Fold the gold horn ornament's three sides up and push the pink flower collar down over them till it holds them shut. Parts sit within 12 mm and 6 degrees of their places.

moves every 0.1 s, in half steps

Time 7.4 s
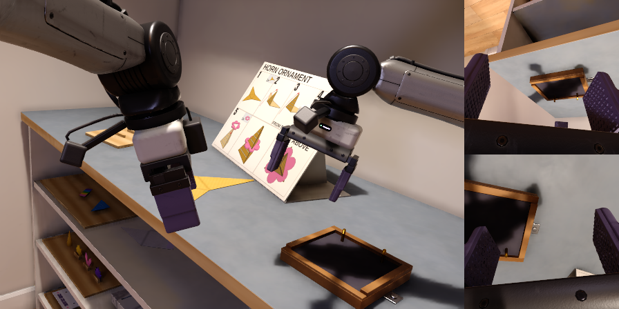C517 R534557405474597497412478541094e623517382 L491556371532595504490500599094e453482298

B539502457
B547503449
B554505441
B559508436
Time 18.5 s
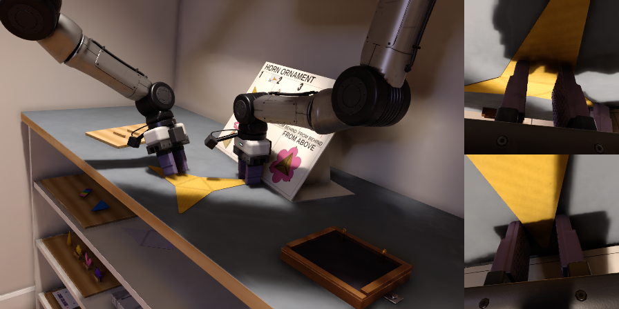C517 R521593495506600502460500592029e563524429 L477591490538588472560500580026e404504466

Re543502529
R500502497500500500500e548500537
Re548496540
Re545496543
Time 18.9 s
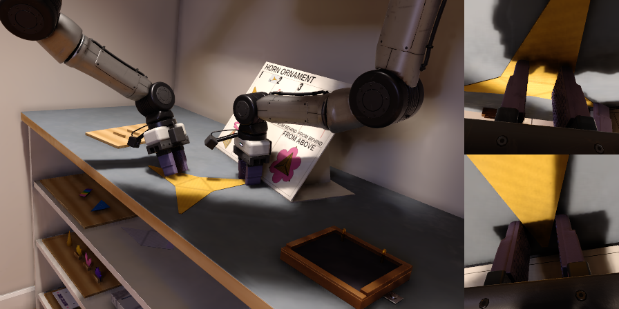C517 R521593495506600503460500592029e572524436 L477591490538588472560500580026e404504466

R500500497e538494541
R500490497500500497500e522496524
R497478497502500496500e508498506
R493464495503500494500
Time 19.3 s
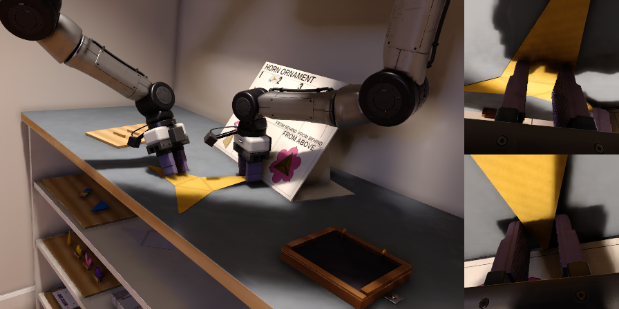C517 R521590495508600504460500592029e577524441 L477591490538588472560500580026e404504466

R489454494503500492500
R483450491503500489500
R476452489503500489500
R472456488505498487500
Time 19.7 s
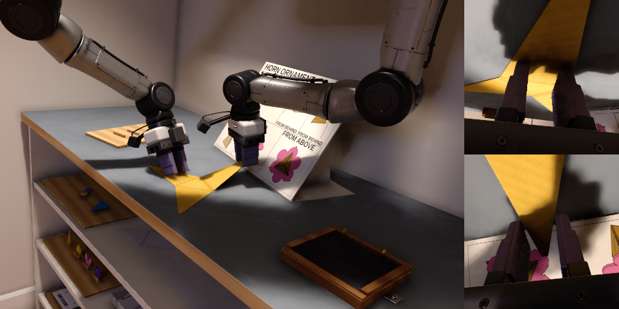C517 R518580493517598507460500592028e575524441 L477591490538588472560500580026e404504466

R468460486506498486500
R467462487508500485497e467498509
R465466486508500482500e463498510
R462472486508500482500e456498508
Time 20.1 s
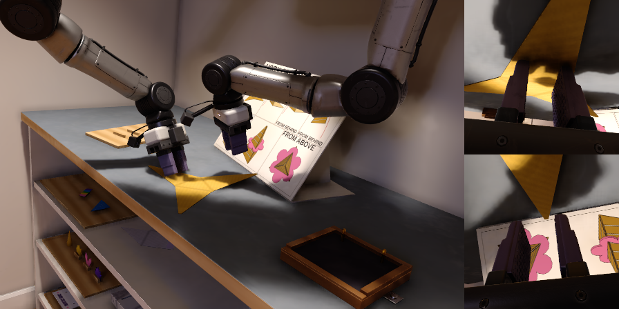C517 R510572490528595513459500591028e568524441 L477591490538588472560500580026e404504466

R460478483508500482500e452496506
R457482483508500482500
R461486484506500483500
R478494491
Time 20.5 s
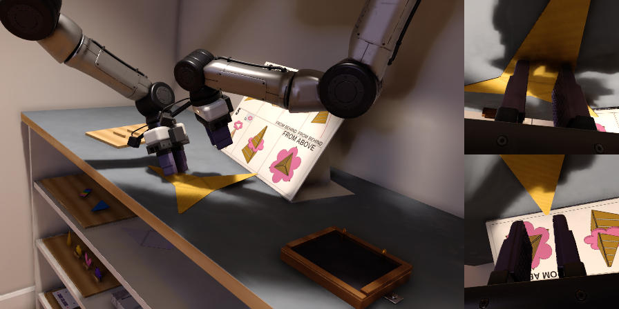C517 R502568486540590518459500591025e558522442 L477591490538588472560500580026e404504466

R494498497502500496500
hold
hold
L500500500500500500500
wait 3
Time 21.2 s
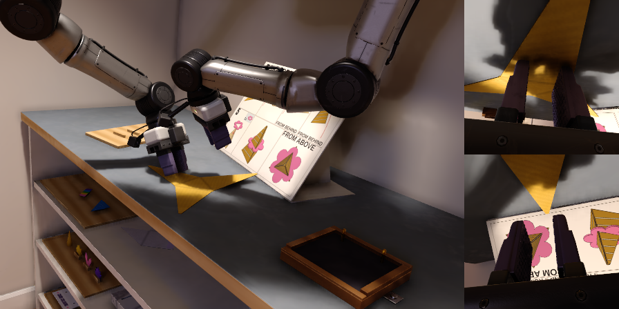C517 R502568486540590518460500591025e557522442 L477591490538588472560500580026e404504466

hold
R500500500500500500523
hold
hold
R500502500
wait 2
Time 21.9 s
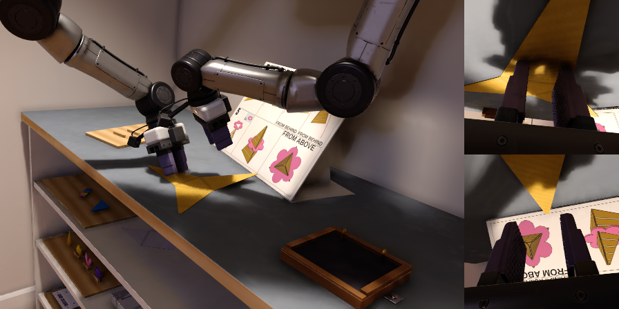C517 R502568486541590518460500591041e557522442 L477591490538588472560500580026e404504466

hold
hold
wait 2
R508506503498500504500
R517514506497500508500
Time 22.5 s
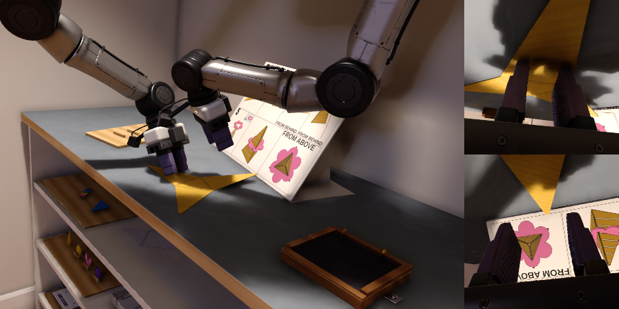C517 R502569486539590517460500591048e557522442 L477591490538588472560500580026e404504466

R531524513492500515500
R543534517491500522500
R552540521489500526500
R552542521489500526500
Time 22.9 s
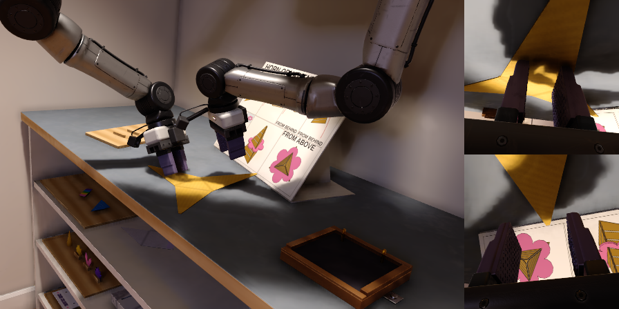C517 R511576490526596511460500591048e567524441 L477591490538588472560500580026e404503466

R550542522489502526500
R546542520490502525500e552498501
R535544514492500518500
R522544509495500513500
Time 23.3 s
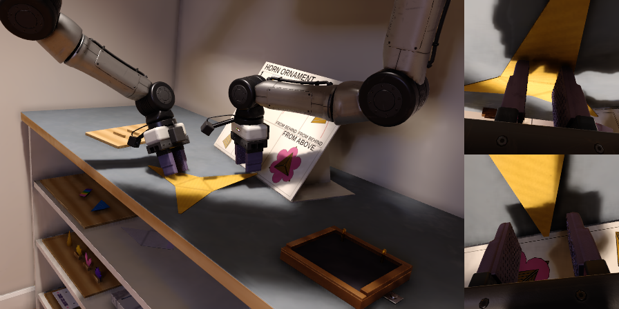C517 R520585494509600504460500592048e577524441 L477591491538588472560500580026e404503466

R508538503
R503526500
R500512500
R500504500
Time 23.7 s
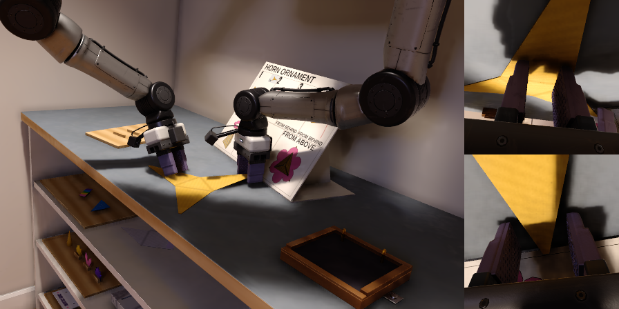C517 R521591495506600503460500592048e577524440 L477591490538588472560500580026e404503466

hold
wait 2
R500498500500500500497
R500498500500500500496
hold
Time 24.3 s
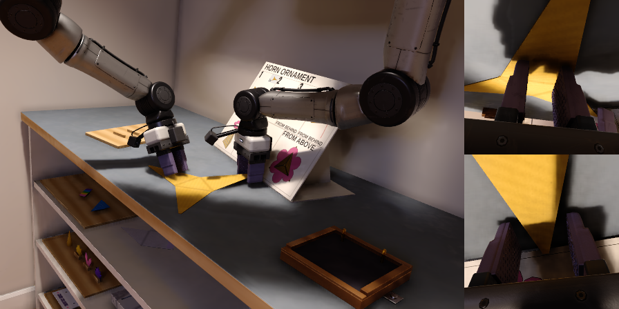C517 R521591495506600503460500592048e577524440 L477591490538588472560500580026e404503466

hold
hold
R500500500500500500497
hold
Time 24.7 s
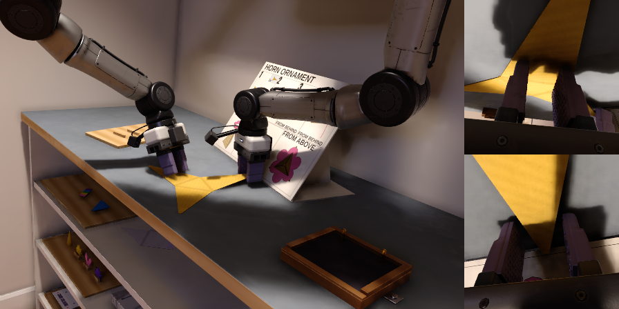C517 R521591495506600503460500592041e577524440 L477591490538588472560500580026e404503466

R500500500500500500497
hold
R500500500500500500497
hold
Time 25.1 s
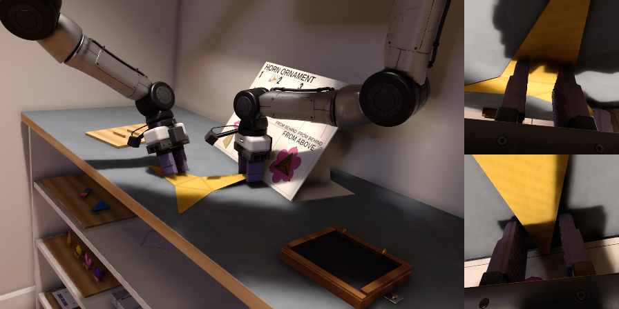C517 R521591495506600503460500592035e577524440 L477591490538588472560500580026e404503466

R500500500500500500497
hold
R500500500500500500497
hold
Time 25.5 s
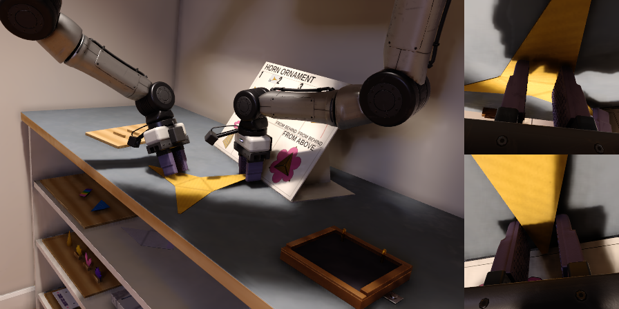C517 R521591495506600503460500592029e577524440 L477591490538588472560500580026e404503466

R500500500500500500497
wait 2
R499498499500500500496
R499488499500500497508
R494476497502500496500
R487464495503500494500
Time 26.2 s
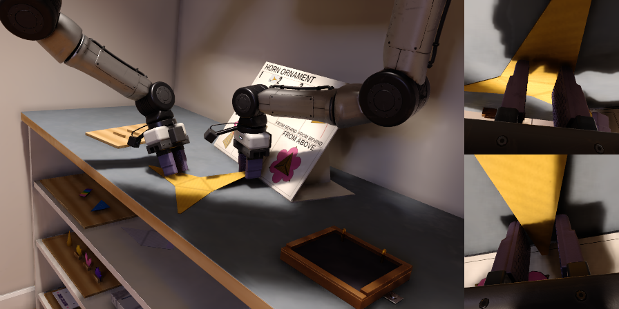C517 R521588494508600503460500592028e577524440 L477591490538588472560500580026e404503466

R482454492505500490500
R475450490505500487500e486500505
R471454489505500485500
R468458489508500482500
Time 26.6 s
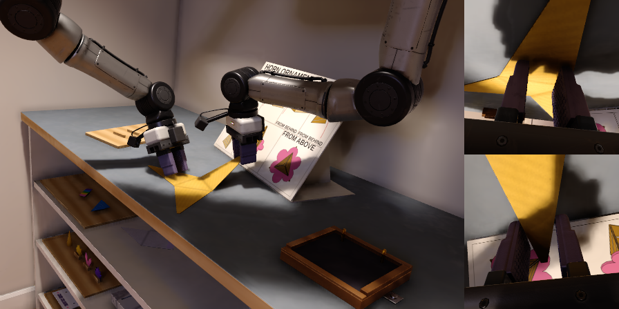C517 R516578492517598507460500592028e574524441 L477591491538588472560500580026e404503466

R464462484508500482500
R460466483508500482500
R457472483508500479500
R453480481509500478500
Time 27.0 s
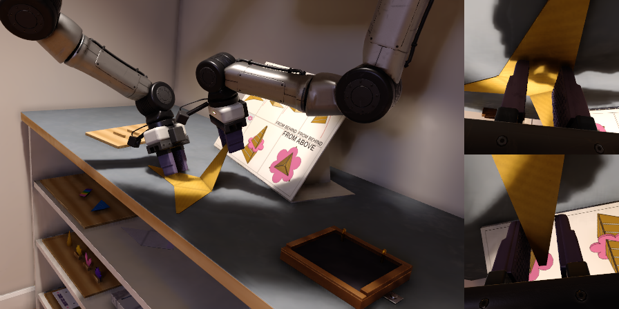C517 R508571489531594513461500592028e564523441 L477591490538588472560500580026e404503466

R453486481508498479500
R455492481509500481500e447490511
R462496483508500482500e457490518
R479500489e475492515
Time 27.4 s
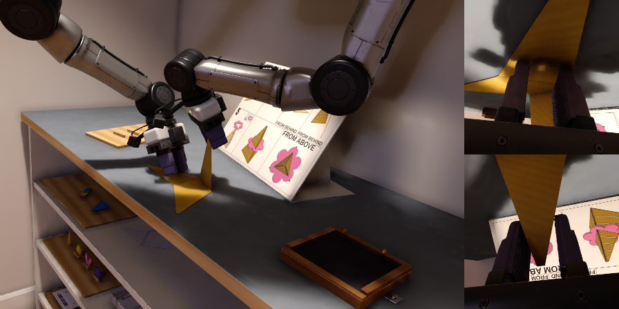C517 R498568485544587519460500592027e553521444 L477591491538588472560500580026e404504466

R493500495502500496515e491498505
hold
hold
hold
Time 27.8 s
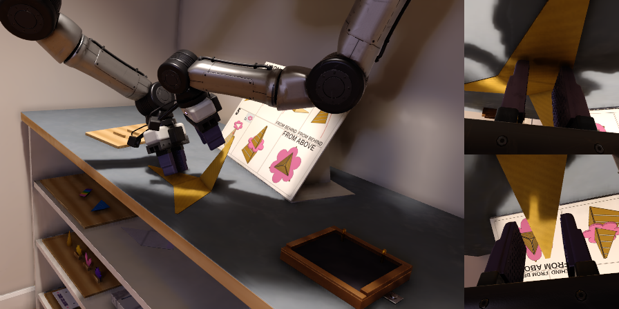C517 R498568484546586520460500592042e552521444 L477591491538588472560500580026e404504466

R499502499499498501500
R498508489493492504500
R493514474484482506500
R486524453475468512500
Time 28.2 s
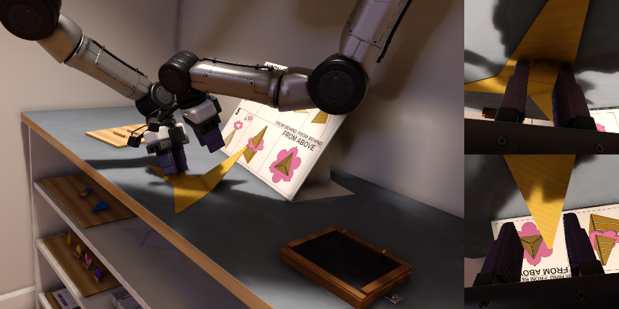C517 R497569482543589518454504589042e553522443 L477591491538588472560500580026e404504466

R480534437468454516500
R476538424464444520500
R474540421465440524500e532506484
R475540420468440527500e533506489
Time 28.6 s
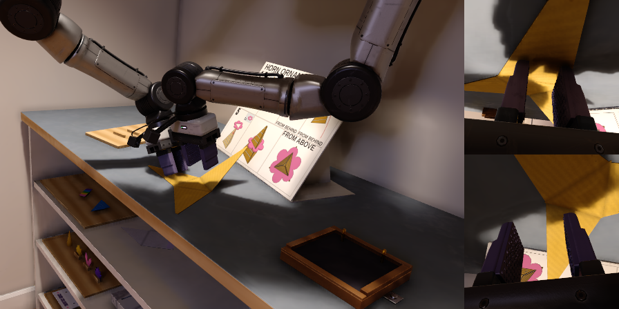C517 R492577466525597508423514562042e558523439 L477591490538588472560500580026e404504466

R476540421471440527500e532506490
R476540424476442527500e526504490
R479542433481448526500e521502494
R484544453486462521500
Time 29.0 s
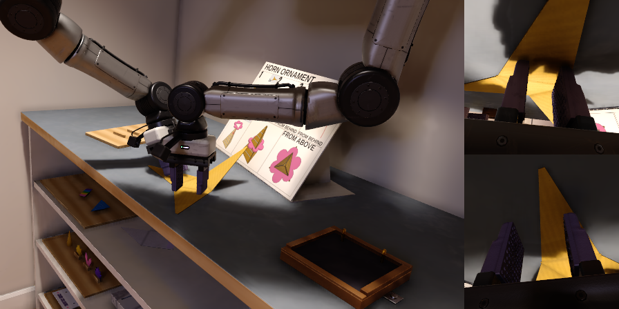C517 R487586450505600496403505522042e564524437 L477591490538588472560500580026e404503466

R491544473492476512500
R496534487497490506500
R499522496
R500512500
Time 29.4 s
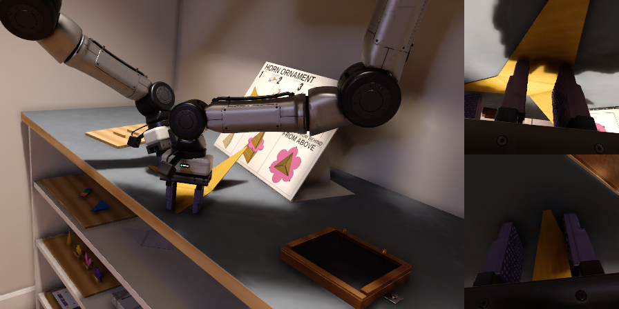C517 R486593446500600493401500511042e563524436 L477591490538588472560500580026e404503466

hold
hold
R494504500500502500500
R489502500500506500497
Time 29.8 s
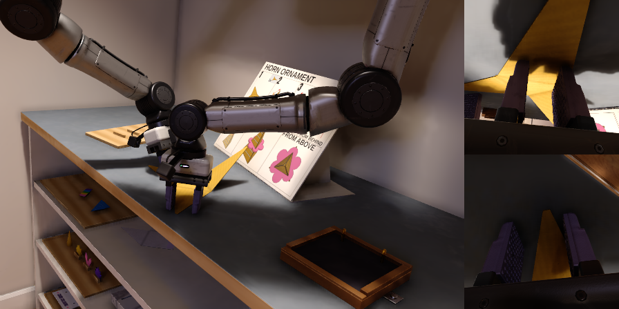C517 R485593446499600494401499512042e563524436 L477591491538588472560500580026e404503466

R489502500
hold
hold
R501502499499500499497
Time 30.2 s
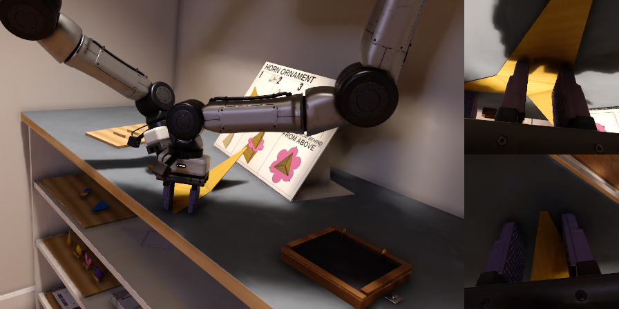C517 R484593446499600494401499514039e562524435 L477591491538588472560500580026e404504466

hold
R501504499499500499497
hold
R503504500499502499497
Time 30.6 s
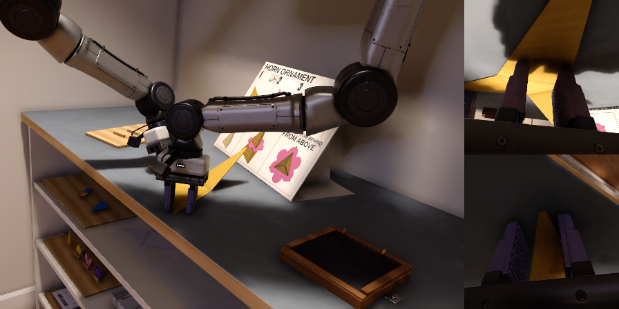C517 R484593446499600493401500514030e562524435 L477591491538588472560500580026e404504466

hold
R503504500500500500497
hold
R504502499499500499497
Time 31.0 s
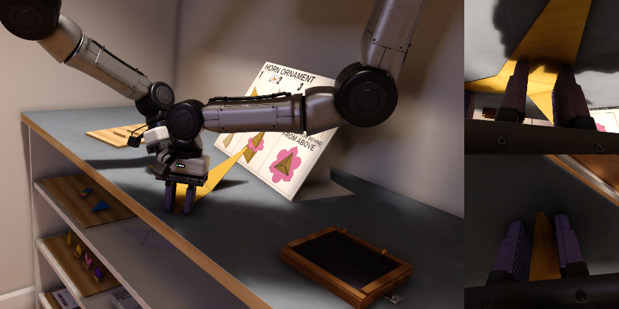C517 R484593446498600493401499514025e562524435 L477591491538588472560500580026e404503466

R504492502
R503480503496502498500
R501462507493502501500
R502454511490500501500
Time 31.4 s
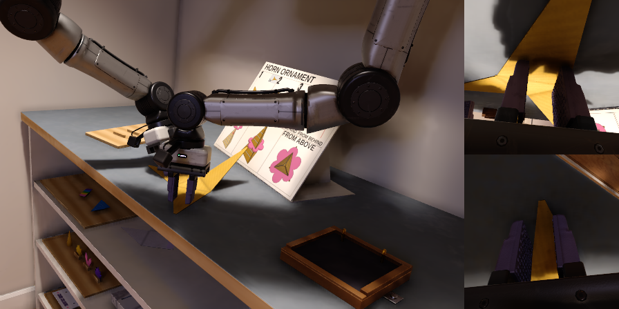C517 R484587447498599489401500514024e563524436 L477591490538588472560500580026e404503466

R504452516490500501500e510498520
R503454521487500501500
R503456527484500501500
R504460531483500502500
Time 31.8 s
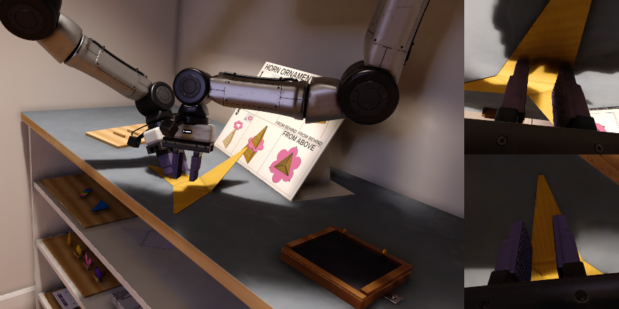C517 R485577452497598479401500514024e565524440 L477591490538588472560500580026e404503466

R504462534483500502500
R507468537483500502500
R505472541481500503500
R507478543481500503500
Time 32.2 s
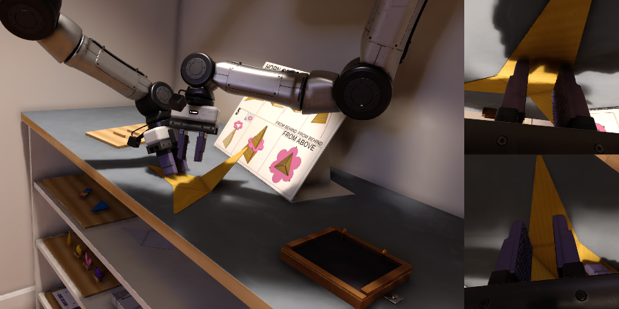C517 R486571461495594467401500514024e565523445 L477591490538588472560500580026e404503466

R508482547479500503500
R507486546479500503500
R507490546481500503500
R506496536483500502500
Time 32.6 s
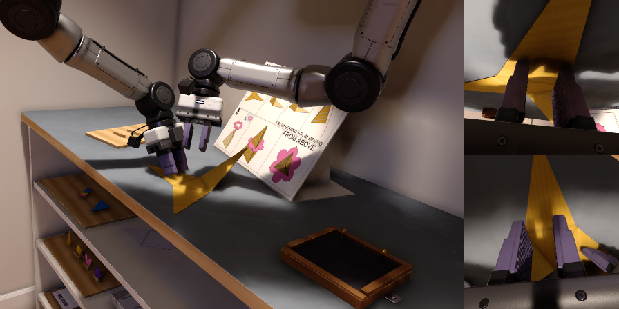C517 R487568470493588453401500514024e563521452 L477591490538588472560500580026e404503466

R503500521490500501500
R501500507497500500518
hold
hold
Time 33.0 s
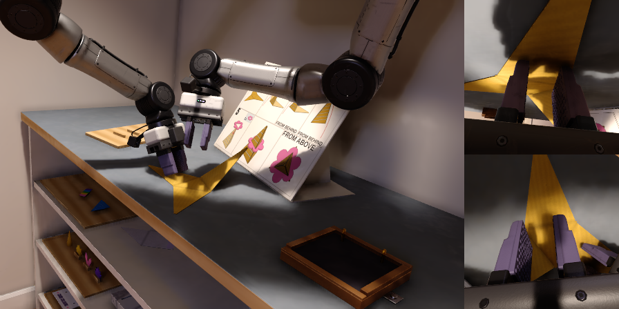C517 R488568472493587450401500514029e562520454 L477591491538588472560500580026e404503466

hold
hold
hold
R500500500500502500540
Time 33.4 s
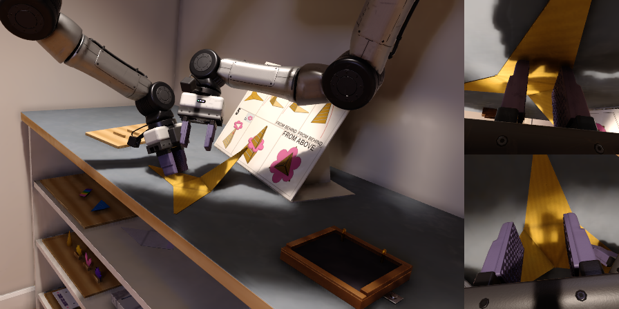C517 R488568472493587451401500514046e562520454 L477591491538588472560500580026e404503466

R503502500504508499540
R506504497509520498540
R510506496516536496534
R514508495521550497500e542516451 L500500500500500500497
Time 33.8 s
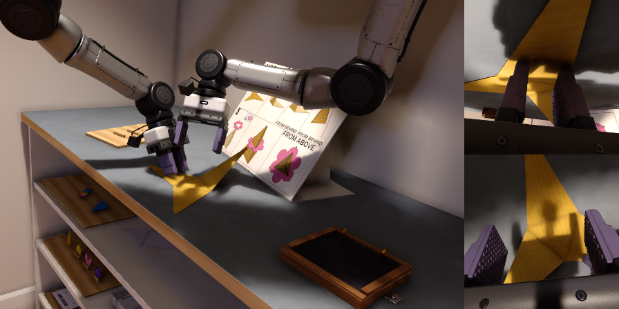C517 R489569472486591460406500534082e565522450 L477591491538588472560500580026e404503466

R517510495521562499500 L499494499500502500500
R519510494521566502500 L500486497
R517508495520566506500 L507480490496504496500
R517508495516566512500 L519480482491504490497
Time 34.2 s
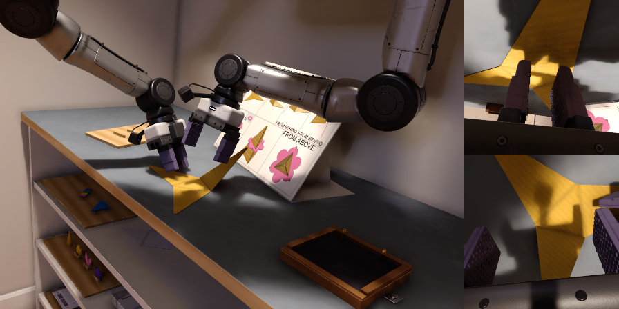C517 R493570471469594485433489573094e574525434 L478588489539587469562500579020e403503467

R519508497512566516500 L535484470485502481500
R517508495510566520500e524496405 L547490462481500477497
R516506494509564524500e519490406 L544500462483500478500
R519506494506562527500e511486403 L535508473488500484497
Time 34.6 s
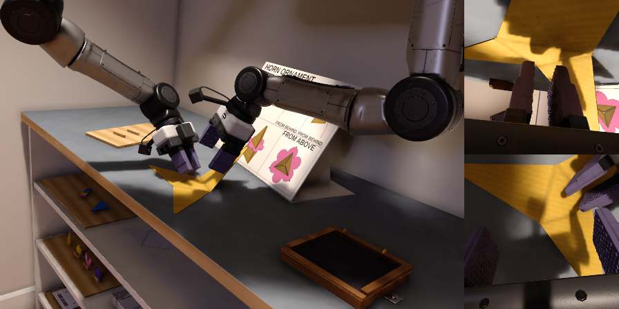C517 R497572470453588511478477595094e580524414 L487587482551575459562500578014e406505465

R517504495504562531500e505480405 L519516485493500493500
R517504495503560536500e502478411 L506518495497500497497
R519504497500556541500 L500512500
R519504494497554544500 L500504500500500500497
